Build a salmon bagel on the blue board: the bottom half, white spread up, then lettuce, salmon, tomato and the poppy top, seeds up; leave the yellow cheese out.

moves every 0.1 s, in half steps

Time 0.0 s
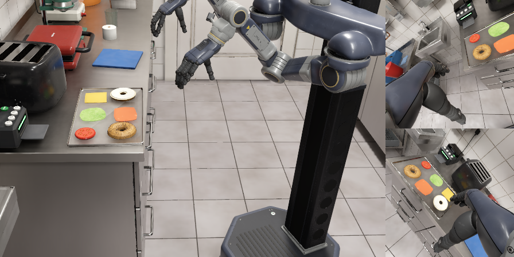C532 R478650663500600500409500459096t515488623i521606624m504606625r487607622l472604602e539653713 L501658576500600500591500541096t515512623i521394624m504394625r487393622l472396602e574660611

R504498499 L504498499
B503497500
B511488500
B521477500
B529467500
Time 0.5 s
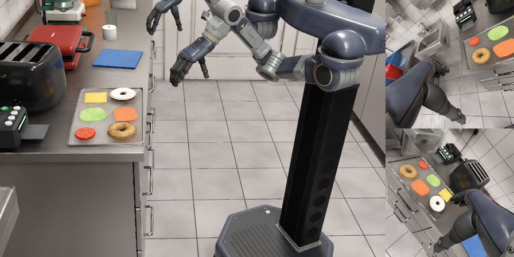C532 R471649666500600500409500459096t515488623i521606624m504606625r487607622l472604602e533654715 L494657579500600500591500541096t515512623i521394624m504394625r487393622l472396602e568660614

B535460500
B538457500
B537459500
B532464500
B525472500
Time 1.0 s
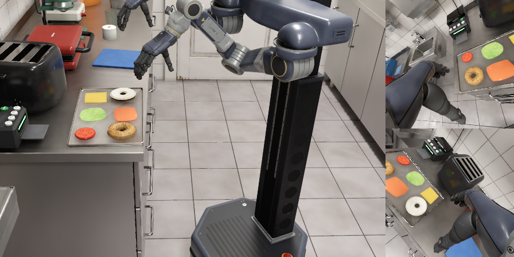C532 R442650679501600500409500459096t515488623i521606624m504606625r487607622l472604602e507653727 L466658592501600500591499541096t515512623i521394624m504394625r487393622l472396602e541660626

B516482500
hold
hold
B500500500
Rm500498500
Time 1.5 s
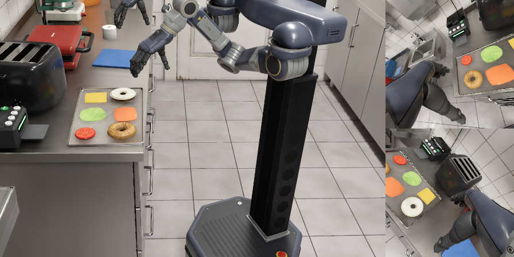C532 R441649680500600500409500459096t515488623i521606624m504606625r487607622l472604602e501653730 L464657593500600500591500541096t515512623i521394624m504394625r487393622l472396602e536660628

Ri498500500m500481499r500489501l500498501
Ri496500500m500456485r500458494l502476507
Ri495500500m502444462r502436467l506446496
Rm502458456r503448447l507438468
Ri498500500m502482468r502476456l504462454
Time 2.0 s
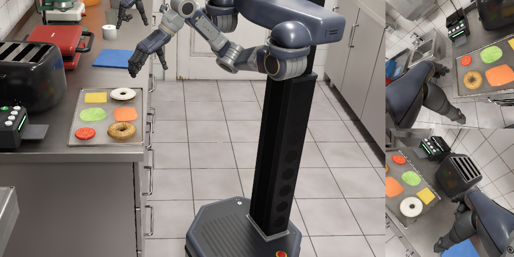C532 R439650680500600500409500459072t515488623i516604624m506545585r490540581l478541587e501653730 L463658593500600500591500541096t515512623i521394624m504394625r487393622l472396602e535660628

Rl502488463
Rm500499494l500500484
Rt500501500i500499500m500500496r500501495l501500494
R502514491500506500500t500509501i500491501 L502498479500498500500
R502538480500516500500t500513501i500488501m500500498 L502496445500496500500
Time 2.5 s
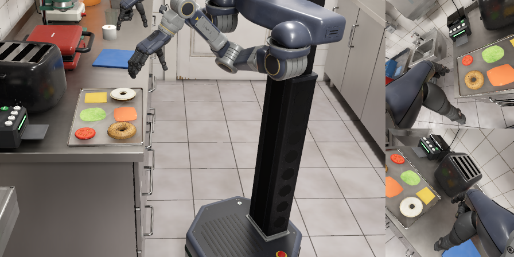C532 R439652679500600500407500462064t515493624i516599625m506544575r490540567l479539560e501654730 L463658590500600500591500542096t515512623i521394624m504394625r487393622l472396602e535660628

R503564470500528500500t500515501i500485501 L499494408500494500500
R501580462500542500500t500513500i500486500 L498494382500490500500e443480469
R500584460500550500500t500513500i500487500 L500492368500488500500e436474463
R502580464501552502500t500508500i500493500 L506492367501486502500e433474451
R502576466501554502500t501522498i501480498m500500497r500500497l500501498 L516492368501484502500e436478446
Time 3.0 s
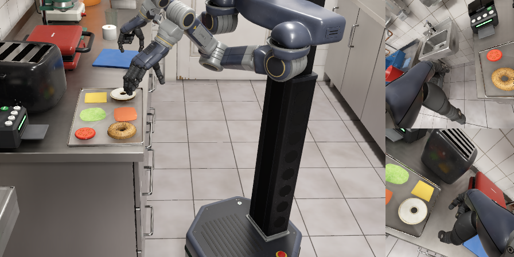C532 R439674670500600500400500504035t515512624i516580625m506544574r490540566l479539559e501664726 L463656557500600501586499551096t515512623i521394624m504394625r487393622l472396602e519654618

R502574466500554500500t500504500i500495500m501500500r500500499l500501500e464516477 L525492369498484501500e440476441
R503576461502554499500t501518497i501482497m500500498r500500498l500500499e452492481 L533492369498482501500e442474438
R501580456502554501500t499492501i499509501m500500502r500500501l500500501e437470479 L541492373500482500500e444474431
R501576448501546502500r500500501e422462469 L550492376500482500500e452476425
R500570439500538500500e413464455 L559492378498482501500e455474422
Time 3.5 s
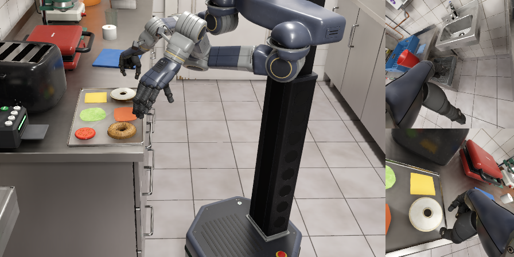C532 R439696657500600500413500548029t515516625i515577625m506544574r490540566l478539559e486661719 L474654522500600501576499565096t515512623i521394624m504394625r487393622l472396602e503647600

R502554443500524500500e423466452 L569492383498484501500e462472417
R500532452e445472462 L575492389500484500500e468472416
R501514470e470484476 L583492395500486500500e475472409
R503502489500502500500e486492490 L587490401498488501500e479470404
L576492414498490501500e487476414
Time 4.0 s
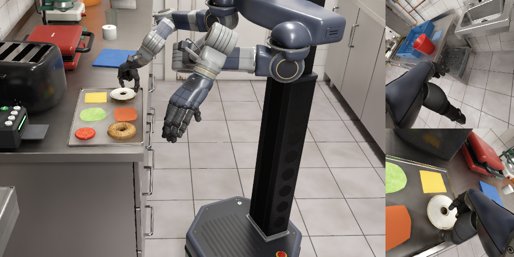C532 R439703649500600501417500555033t515514625i515579625m506544574r490540566l478539559e473655711 L495652493500600500567500574096t515512623i521394624m504394625r487393622l472396602e495638575

L557494435500494500500e494480431
L535496462500496500500
L514498485
L504500499
hold
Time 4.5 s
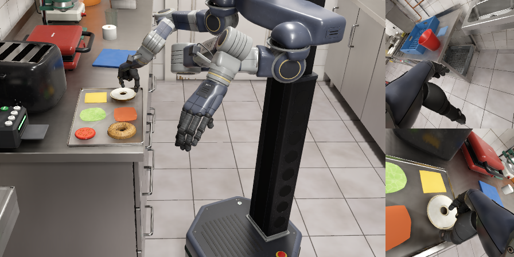C532 R438703649500600501417500555033t515514625i515579625m506544574r490540566l478539559e473655711 L501651486500600500565500576096t515512623i521394624m504394625r487393622l472396602e494635565

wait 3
R504498499 L504500499
hold
R504498499
L504498499
hold
hold
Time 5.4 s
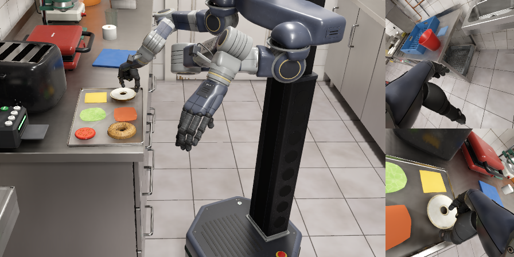C532 R439702649500600500417500555033t515514625i515579625m506544574r490540566l478539559e473655711 L501651486500600500565500576096t515512623i521394624m504394625r487393622l472396602e494635564

R502504499
R501508498
R501510498498500501500
R501510498
R500510500
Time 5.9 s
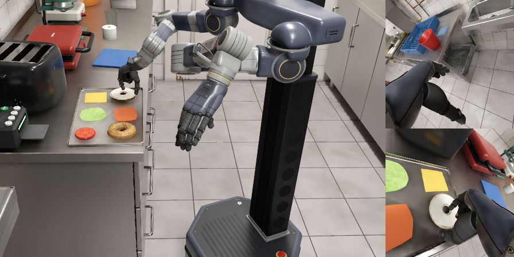C532 R439705648500600500417500555033t515514625i515579625m506544574r490540566l478539559e474657711 L501651486500600500565500576096t515512623i521394624m504394625r487393622l472396602e494635564

R500510500
R502510499
R502510499
R502510499
R502510499
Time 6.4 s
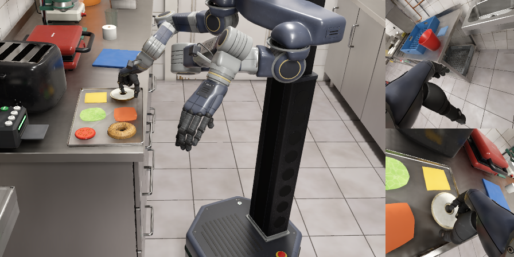C532 R438708648500600500417500555033t515514625i515579625m506544574r490540566l478539559e474658711 L501651486500600500565500576096t515512623i521394624m504394625r487393622l472396602e494635565

R504510499
R504510499
R502508499
R501508502
R502510501e500498500
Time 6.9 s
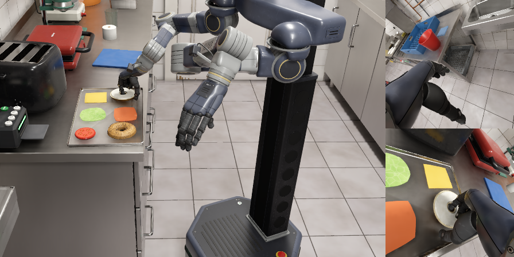C532 R438711648500600500417500555033t515514625i515579625m506544574r490540566l478539559e475660710 L501651486500600500565500576096t515512623i521394624m504394625r487393622l472396602e494635565

R502510499
R502510499
R502510499
R502498499i500501500
hold
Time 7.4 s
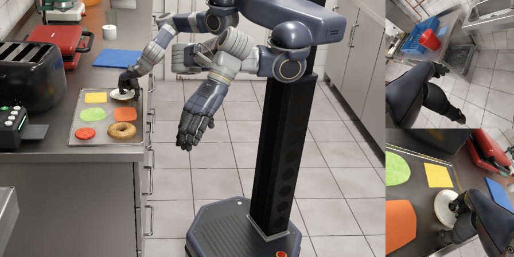C532 R438712648500600500417500555033t515514625i515580625m506544574r490540566l478539559e475660710 L501651486500600500565500576096t515512623i521394624m504394625r487393622l472396602e494635565

R502500499
hold
hold
hold
R504496499
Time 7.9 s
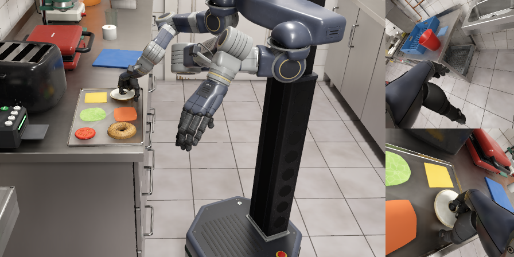C532 R438712648500600500417500555033t515514625i515580625m506544574r490540566l478539559e475660710 L501651486500600500565500576096t515512623i521394624m504394625r487393622l472396602e494635565

hold
R502496499
hold
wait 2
Rt502516500i506487500
Rt502522500i506492502
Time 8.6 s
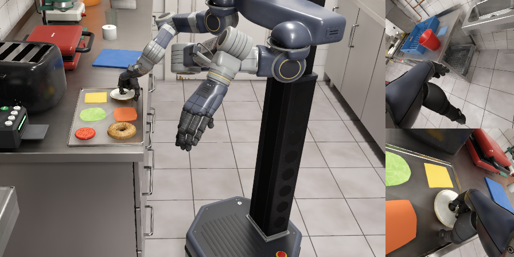C532 R438712648500600500417500555029t515516625i517578626m506544574r490540566l478539559e475660710 L501651486500600500565500576096t515512623i521394624m504394625r487393622l472396602e494635565

Rt502521500i505492502
Ri502492501
Ri501488499
Ri500486498
Ri499486497
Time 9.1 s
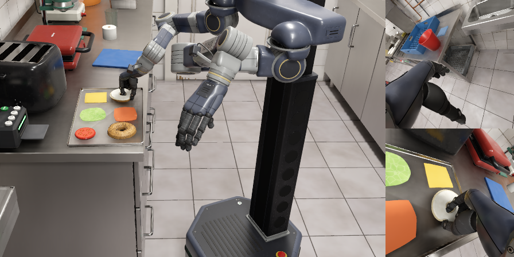C532 R438712648500600500417500555005t517535625i522564627m506544574r490540566l478539559e475660710 L501651486500600500565500576096t515512623i521394624m504394625r487393622l472396602e494635565

Rt501503499i499486497
Ri499490497
Ri499494498
hold
hold
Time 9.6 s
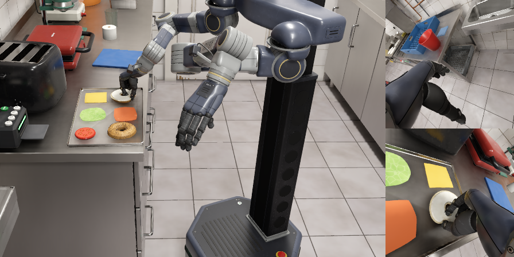C532 R438712648500600500417500555001t517534625i521556625m506544574r490540566l478539559e475660710 L501651486500600500565500576096t515512623i521394624m504394625r487393622l472396602e494635565

R502486501
R502470501
R501452504
R500440506e488452508
R500438513e488424514
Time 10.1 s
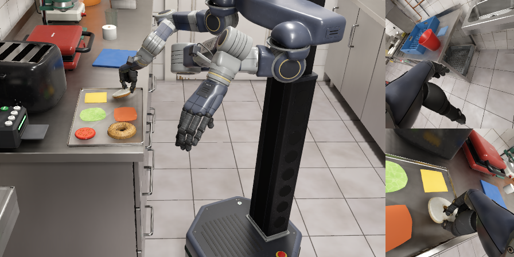C532 R438704649500600500417500555000t517534625i521556625m506544574r490540566l478539559e473654711 L501651486500600500565500576096t515512623i521394624m504394625r487393622l472396602e494635565

R498444515e493422512
R501466510e498450509
hold
R502498499
hold
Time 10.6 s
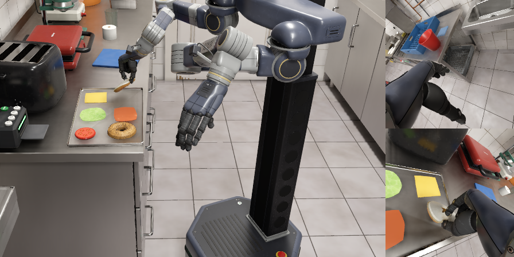C532 R438695651500600500417500555000t517534625i521556625m506544574r490540566l478539559e473643714 L501651486500600500565500576096t515512623i521394624m504394625r487393622l472396602e494635565

hold
R502498499
hold
hold
hold
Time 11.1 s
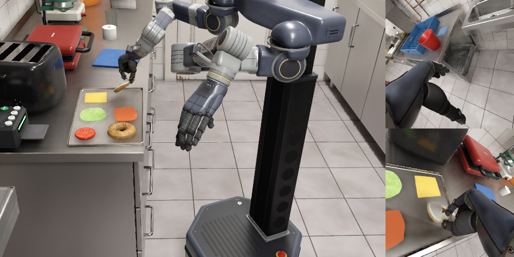C532 R438695651500600500417500555000t517534625i521555625m506544574r490540566l478539559e473643714 L501651486500600500565500576096t515512623i521394624m504394625r487393622l472396602e494635565

R497480526500498500500
R491462559
R484462593500496500500e584470569
R480472615501494502500e607476572
R478482628501494502500e619490562
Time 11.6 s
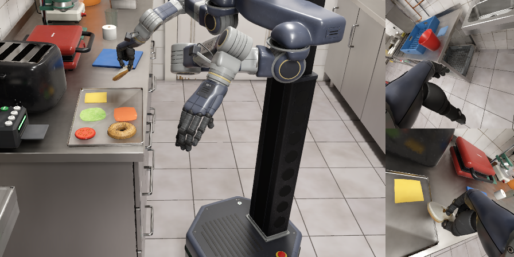C532 R434688670500600500415500553000t517535625i521555625m506544574r490540566l478539559e490638727 L501651486500600500565500576096t515512623i521394624m504394625r487393622l472396602e494635564

R477492630500492500500e619500549
R474498629500492500500e604502533
R476498628501492502500e590504521
R476496628501490502500e572504511
R476498628501490502500e556514506
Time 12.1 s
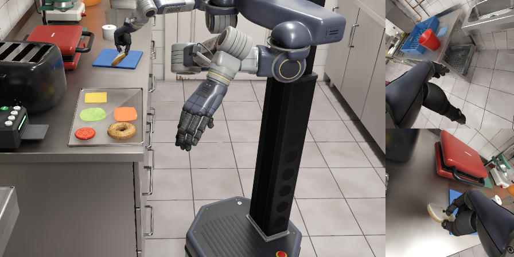C532 R426687706500600500411500546000t517535625i521555625m506544574r490540566l478539559e517638736 L501651486500600500565500576096t515512623i521394624m504394625r487393622l472396602e494635564

R477498618501492502500e532570496
R481500608501494502500e509598487
R482512608500496500500e498574486
R480522615502496499500e491534492
R482536599e490518495
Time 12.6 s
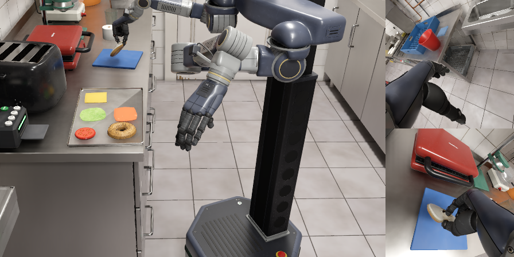C532 R420690738500600499409501541000t517535625i521555625m506544574r490540566l478539559e521654734 L501651486500600500565500576096t515512623i521394624m504394625r487393622l472396602e494635564

R491550567e494522494
R500556534e502528491
R506554506e508528491
R511550495
R512548492e508542485
